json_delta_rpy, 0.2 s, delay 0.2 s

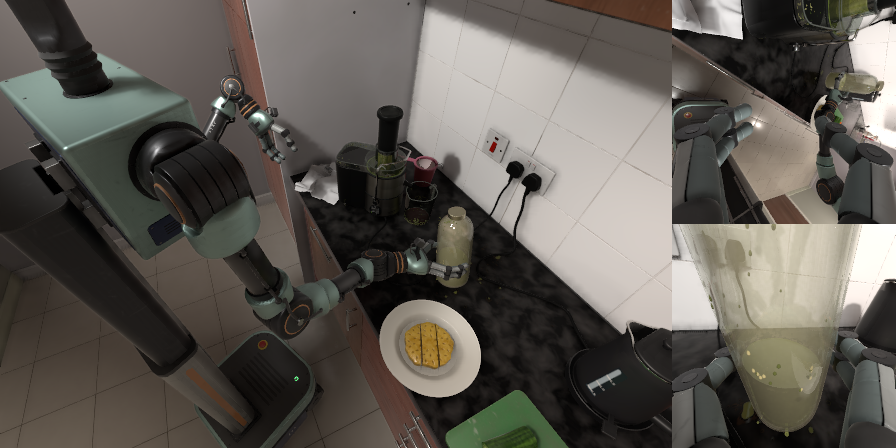R 566 -475 1026, 76 -65 -6, -63 -76 15, 82, tips 0 -51 145, 12 47 147, -12 47 147. L 470 93 1188, 15 -65 -75, 13 -73 67, 70, tips 0 44 145, 12 -43 147, -12 -43 147. Camera -54 -614 1770, 49 47 -73, 66 -75 -4

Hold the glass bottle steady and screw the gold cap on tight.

{"right": {"position": {"x": 0.9, "y": -26.4, "z": -3.1}, "rotation": {"roll": 3.1, "pitch": -1.0, "yaw": -6.2}, "grip": 0.53}, "left": {"position": {"x": 0.3, "y": -0.2, "z": -0.1}, "grip": 0.56}}
